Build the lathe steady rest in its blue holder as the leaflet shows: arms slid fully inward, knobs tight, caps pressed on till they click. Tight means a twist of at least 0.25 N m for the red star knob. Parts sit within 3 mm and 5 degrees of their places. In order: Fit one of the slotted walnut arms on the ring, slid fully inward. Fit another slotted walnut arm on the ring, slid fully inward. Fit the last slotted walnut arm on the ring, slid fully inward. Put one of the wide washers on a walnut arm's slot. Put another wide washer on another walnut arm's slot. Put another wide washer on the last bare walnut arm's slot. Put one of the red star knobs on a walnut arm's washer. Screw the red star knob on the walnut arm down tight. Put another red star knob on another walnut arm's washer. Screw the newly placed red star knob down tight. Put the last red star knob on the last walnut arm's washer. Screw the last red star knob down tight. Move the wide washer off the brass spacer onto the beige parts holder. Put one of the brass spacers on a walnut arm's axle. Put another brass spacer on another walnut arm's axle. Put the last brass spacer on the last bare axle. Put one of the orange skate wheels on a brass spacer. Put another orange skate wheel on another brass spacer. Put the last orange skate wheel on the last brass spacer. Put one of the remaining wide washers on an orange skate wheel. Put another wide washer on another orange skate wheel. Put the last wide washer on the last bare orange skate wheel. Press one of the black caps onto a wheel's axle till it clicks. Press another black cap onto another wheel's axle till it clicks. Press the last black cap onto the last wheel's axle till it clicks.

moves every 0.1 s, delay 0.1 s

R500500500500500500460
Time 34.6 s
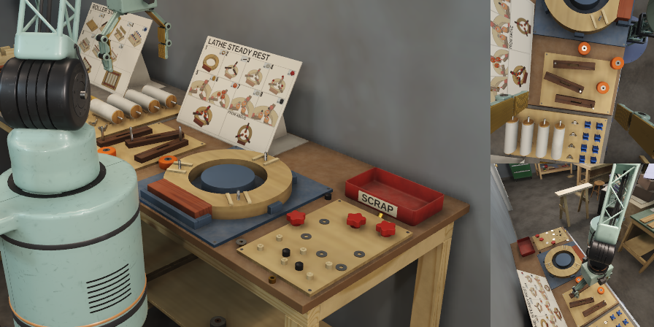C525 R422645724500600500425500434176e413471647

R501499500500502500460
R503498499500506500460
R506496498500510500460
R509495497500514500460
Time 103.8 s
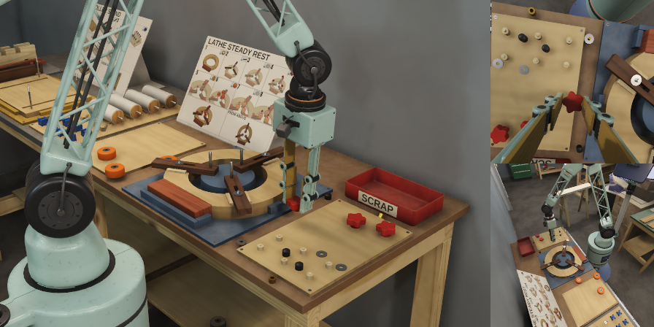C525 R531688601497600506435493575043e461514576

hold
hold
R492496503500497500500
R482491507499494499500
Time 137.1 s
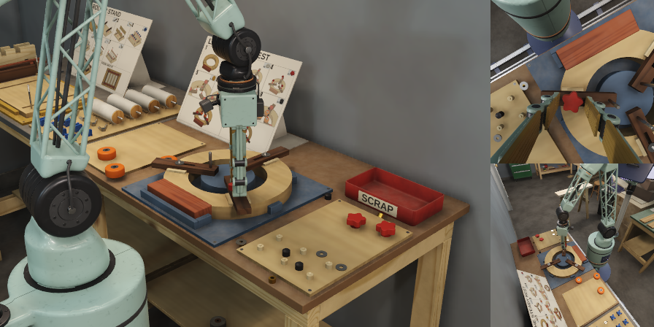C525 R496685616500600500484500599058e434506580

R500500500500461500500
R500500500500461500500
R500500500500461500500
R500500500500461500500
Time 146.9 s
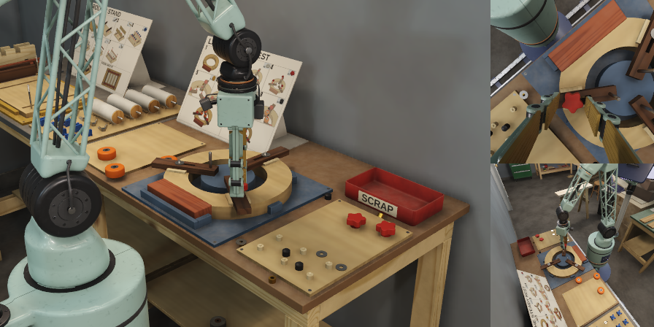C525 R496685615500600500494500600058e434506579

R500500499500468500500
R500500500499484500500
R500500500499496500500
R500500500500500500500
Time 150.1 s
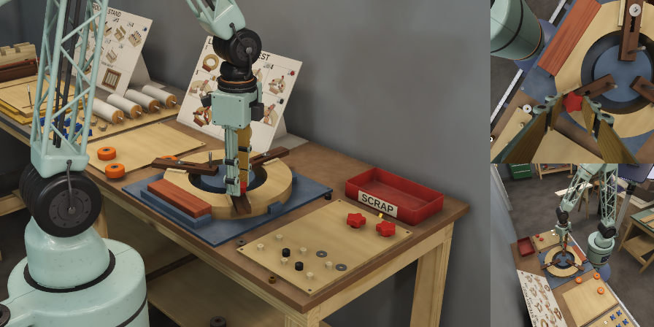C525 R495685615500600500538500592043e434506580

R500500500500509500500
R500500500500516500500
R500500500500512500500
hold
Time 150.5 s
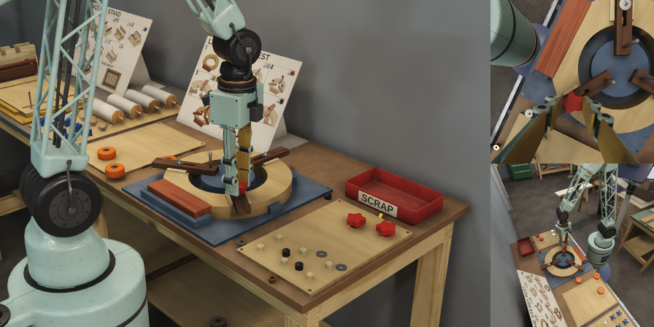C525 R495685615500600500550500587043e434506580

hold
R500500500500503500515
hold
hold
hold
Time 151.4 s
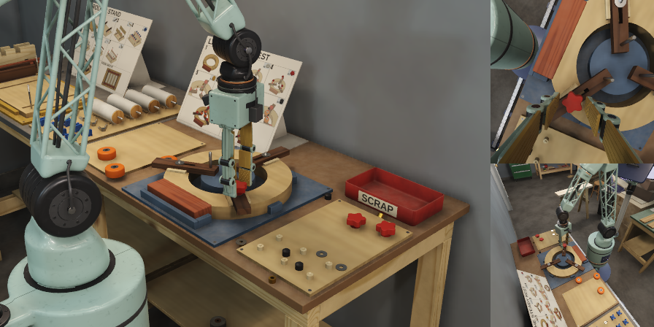C525 R495685615500600500552500585066e434506579

R502481500500499500500
R513475497500494500500
R526475494500489500500
R539486490500488500500
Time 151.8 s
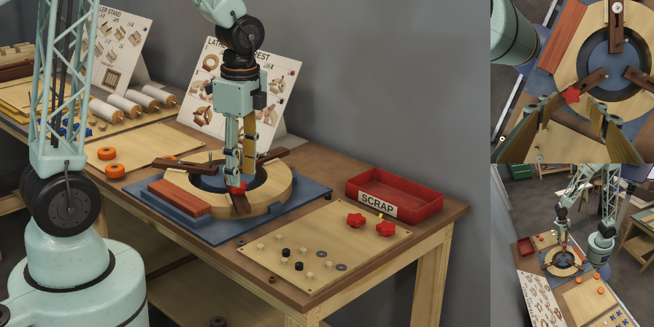C525 R499676615500600500547500588065e429505576

R547498488499489500500
R552506488499489500500
R551507488499489499500
R551509487499490498500
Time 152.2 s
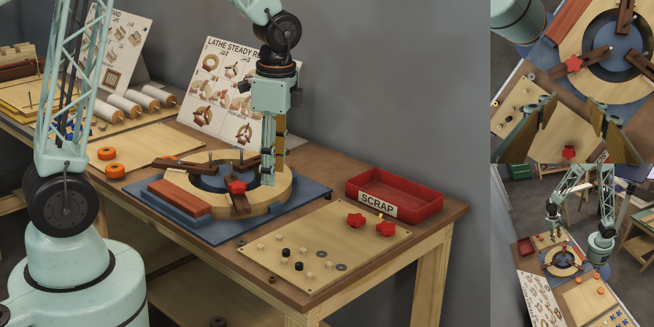C525 R519675610498600501530499595065e440507577

R551509487499490498500
R551508487499490498500
R552508488499490498500
R551508488499490498500
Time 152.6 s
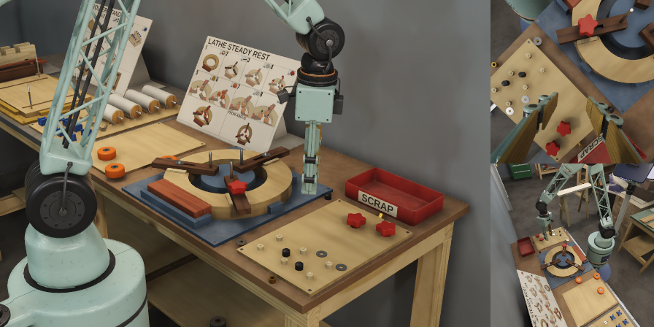C525 R541678605498600501515499599065e458513578

R551509487499489497500
R548508488499490497500
R543507489499491497500
R533506491499493498500
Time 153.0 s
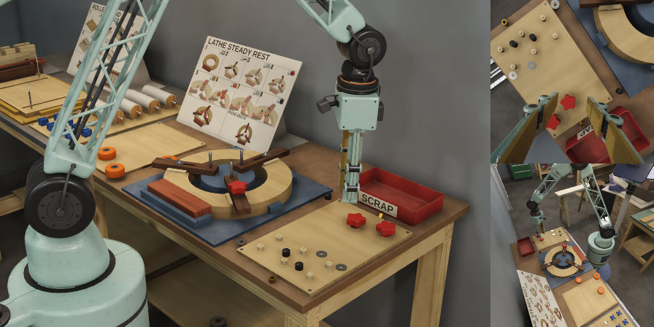C525 R564682599498600500498500600065e478521578

R522504494499496498500
R511503497
hold
R500500500500500498500
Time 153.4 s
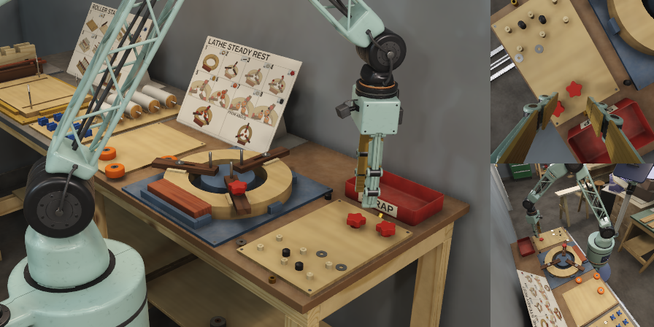C525 R570683597499600500495500600065e482524578

hold
R499501500
R495508500
R491514501
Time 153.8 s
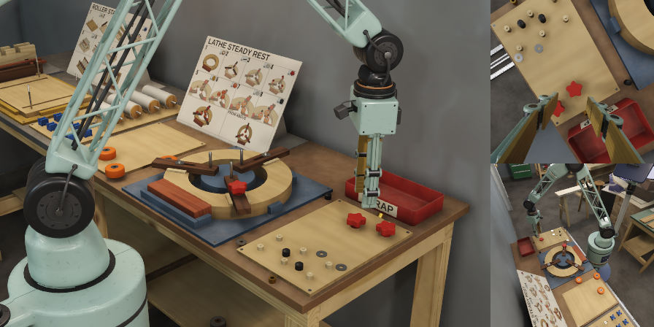C525 R570683598500600500495500600065e481523578

R489520501500499500500
R491523500
R495523500
R498519500
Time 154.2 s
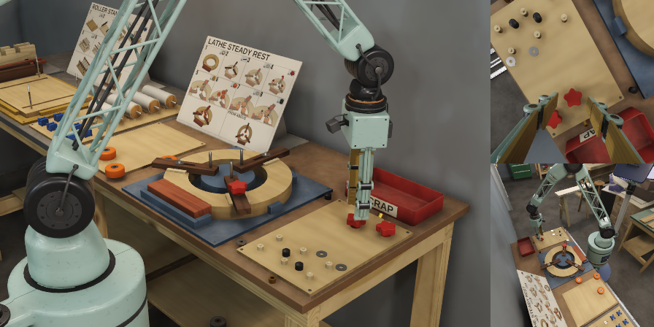C525 R566692598500600500494500600065e483525579

R499514500
R500511500
hold
R500502500
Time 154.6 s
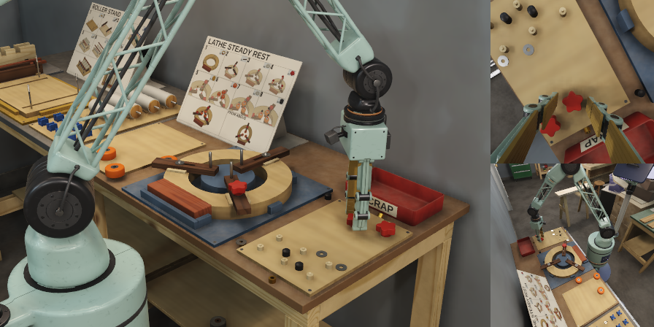C525 R566698598500600500494500600065e487527580

hold
R500500500500500499468
R500500500
hold
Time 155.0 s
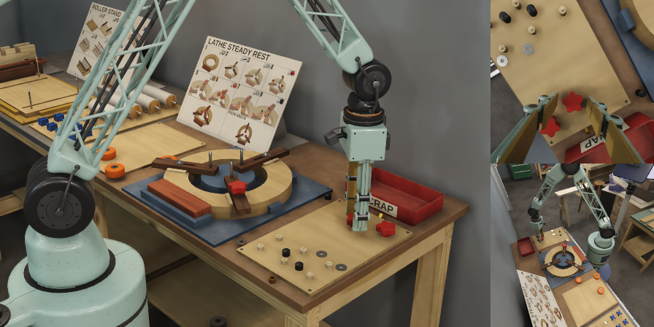C525 R566698598500600500494500600065e487527580

hold
hold
hold
hold
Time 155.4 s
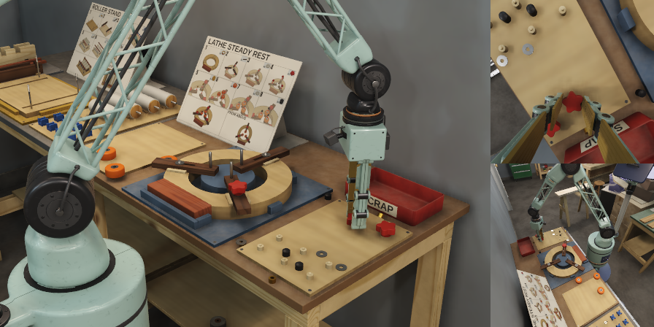C525 R566698598501600500494500600043e487527580

hold
R500494500
R500484500
R500477500
R500476500
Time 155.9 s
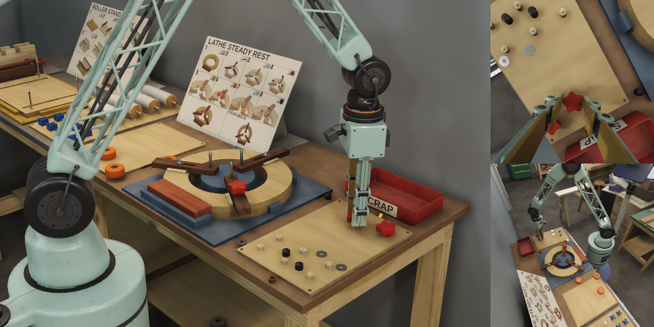C525 R566694598501600500494500600043e483525579

R500482500
hold
R500499500
hold
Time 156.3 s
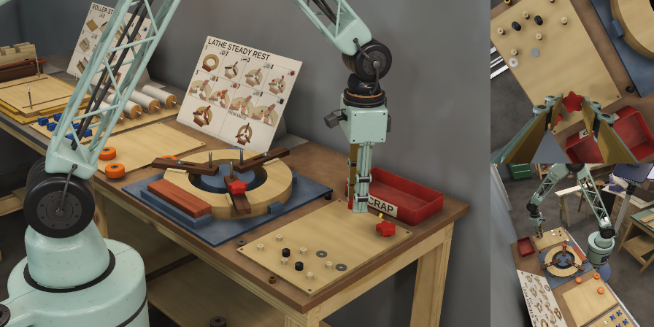C525 R566688598501600500494500600043e481523579

hold
R495498509500496500500
R488496518500492500500
R480493529500488500500
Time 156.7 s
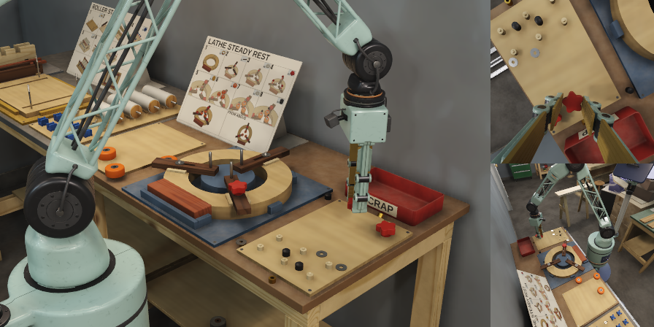C525 R564687600500600500490500599043e479522580

R474492537500484500500
R471491543500482501500
R470490544501482501500
R470490544502482502500
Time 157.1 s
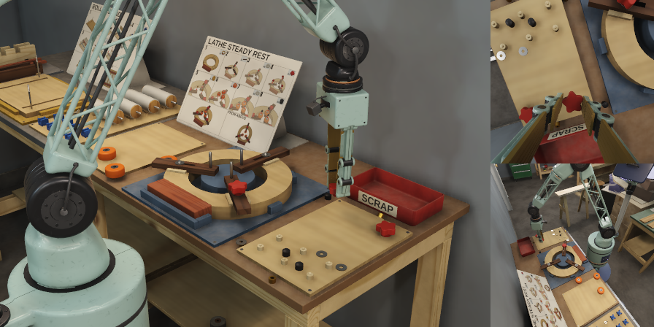C525 R553684617502600498466502594043e469519588

R469490544502481502500
R470490545502481502500
R470490545502481502500
R471490544502481502500
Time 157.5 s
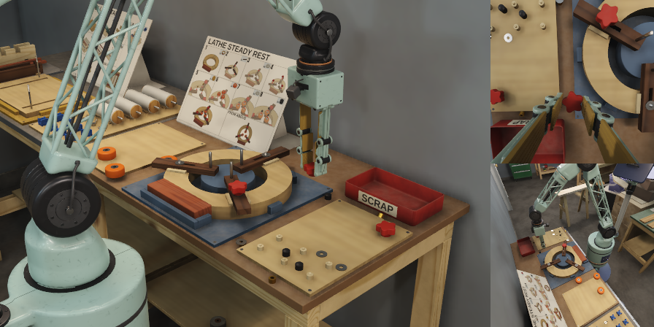C525 R541680634502600499444502583043e462517593

R470490544501481502500
R470490544502481502500
R471491544502481502500
R472494542502482502500
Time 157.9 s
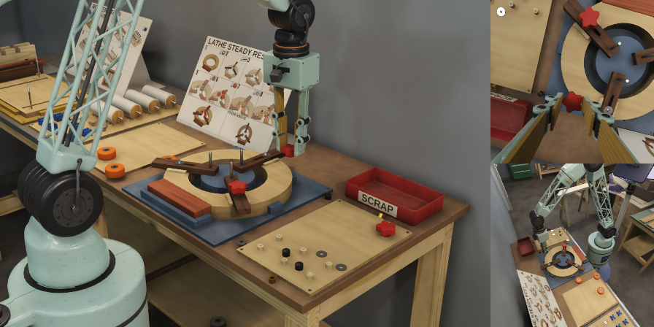C525 R526675655502600499420502560043e452515601

R474499539502482502500
R480508531502482502500
R486517522502484502500
R493521512502489502500
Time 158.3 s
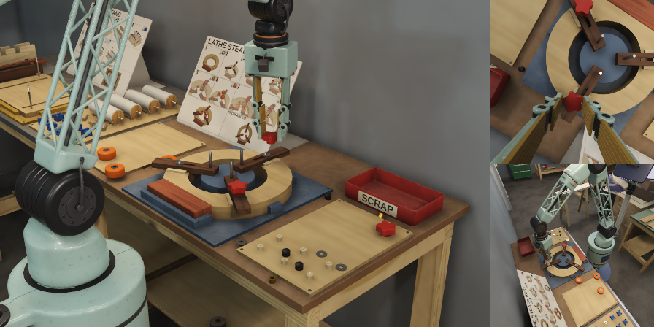C525 R516676670501600499407502536043e451517608

R498519503502494501500
R500511500
R500503500
hold
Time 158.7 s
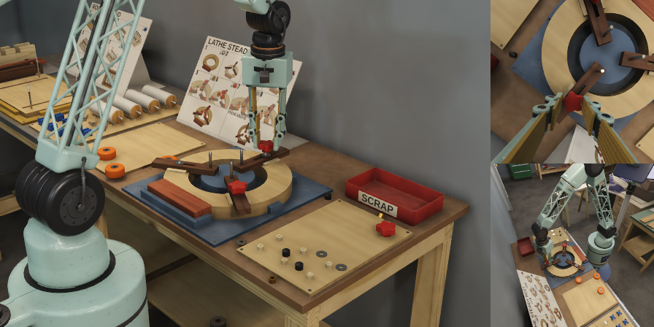C525 R515682672500600500404500528043e453518610

R501500500
R500501500
R500503500499500500500
R500506500
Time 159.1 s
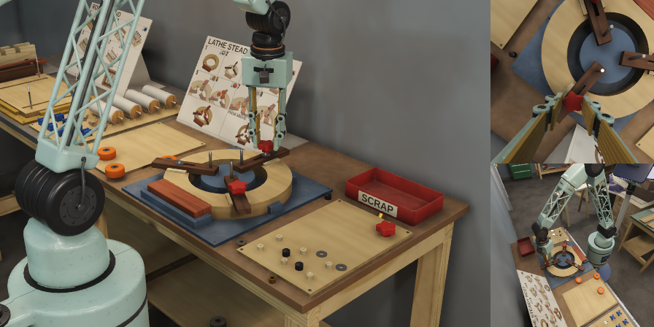C525 R515683672500600500404500528043e453518611

hold
hold
R501501501
hold
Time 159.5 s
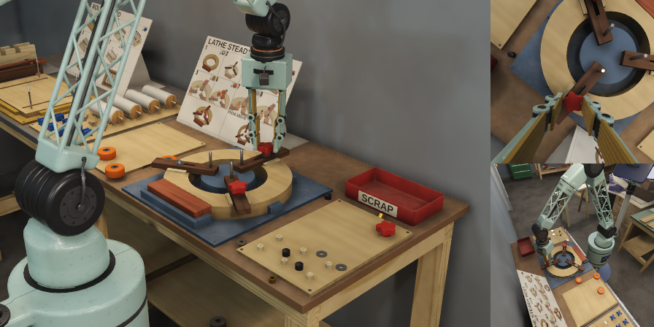C525 R515684672500600500404500528043e454519612

R501501501500503500500
R501501500500517500500
R501501500500532500500
R501501500500539500500
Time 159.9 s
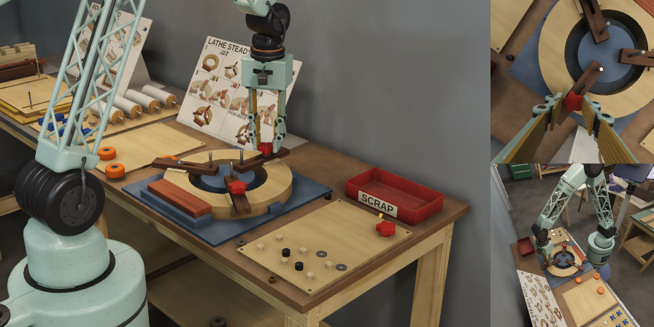C525 R515684672500600500408500538043e454519612

R501501500500540500500
R501501500500540500500
R501501500500540500500
R501501500500540500500
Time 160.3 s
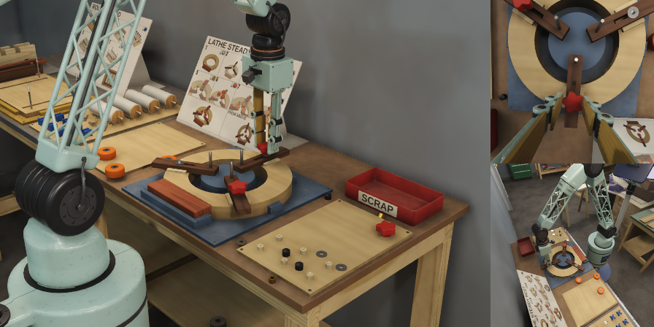C525 R515684672500600500452500588043e454519611

R501501500500540499500
R501501500500540499500
R501501500500540500500
R501501500500540500500
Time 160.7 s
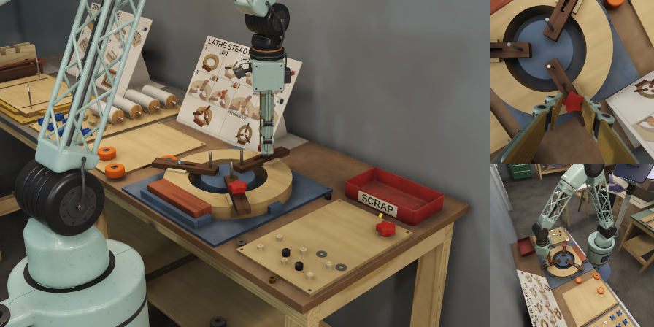C525 R514684672500600500511500599043e454519611

R501501500500540499500
R501501500500540499500
R501501500500540500500
R501501500500540500500
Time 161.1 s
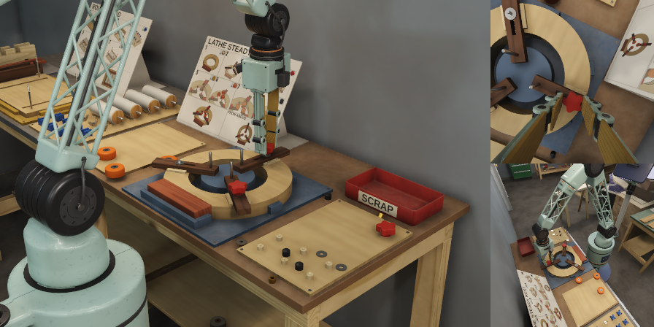C525 R514684672500600500565500576043e454519611

R501501500500540499500
R501501500500540500500
R501501500500540500500
R501501500500540499500
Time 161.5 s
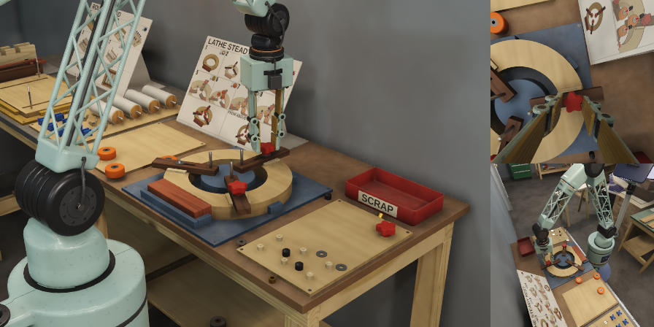C525 R514684672499600500595500532043e454519611

R501501500500539499500
R501501500500540500500
R501501500500540500500
R500501500500531500515
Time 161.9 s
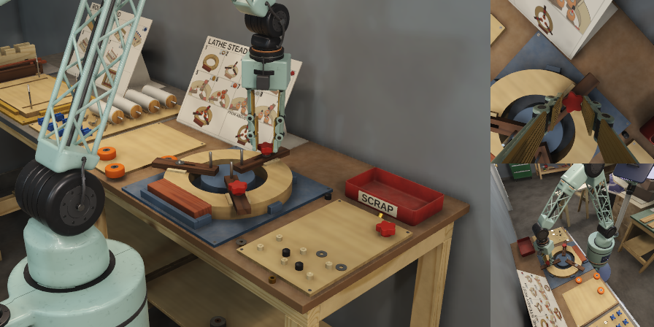C525 R514684672500600500594500465043e453519611

R500501500500515500500
hold
hold
hold
